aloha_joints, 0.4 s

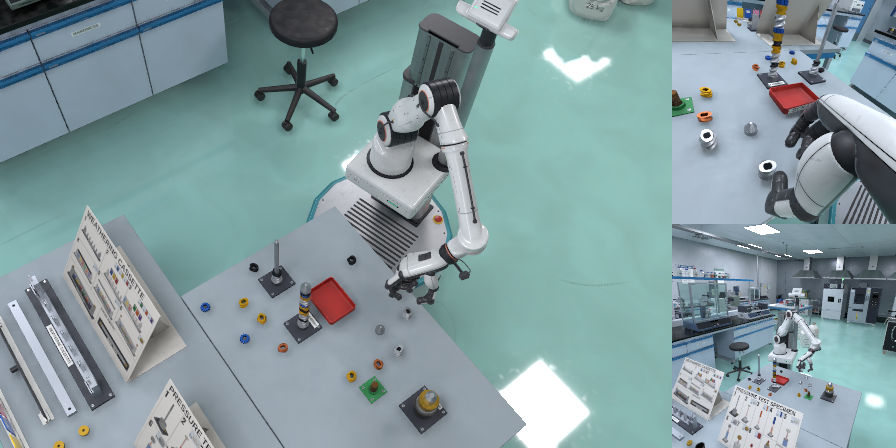R joints -58 22 107 -71 75 136, 502 372 52, 36 18 -92, 46 -89 1, 26, tips 23 34 154, 24 99 156, 8 62 105, -14 57 93, -30 55 84. Torso joints 374. Base. Camera 1403 615 1805, -47 -28 -84, -61 79 8
[-1.012, 0.391, 1.876, -1.236, 1.309, 2.376, 0.19, 0.023, 0.034, 0.154, 0.024, 0.099, 0.156, 0.008, 0.062, 0.105, -0.014, 0.057, 0.093, -0.030, 0.055, 0.084, 0.374, 0.000, 0.000, 0.000]

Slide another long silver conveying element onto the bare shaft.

[-1.011, 0.408, 1.870, -1.229, 1.284, 2.393, 0.19, 0.023, 0.034, 0.154, 0.024, 0.099, 0.156, 0.008, 0.062, 0.104, -0.014, 0.057, 0.093, -0.030, 0.056, 0.084, 0.374, 0.000, 0.000, 0.000]
